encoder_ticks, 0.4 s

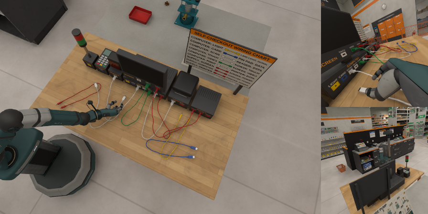R joints -51 43 106 -37 71, 460 561 899, -3 87 -49, 100 4 0, 15, tips 15 25 124, 15 68 125, 6 43 74. Torso joints 570. Base. Camera 901 252 2088, -15 31 -94, 91 42 0
1462,2540,3258,1629,2861,15,15,25,124,15,68,125,6,43,74,570,0,0,2048

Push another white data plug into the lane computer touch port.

1443,2606,3163,1659,2862,15,15,25,124,15,68,125,6,43,74,570,0,0,2048
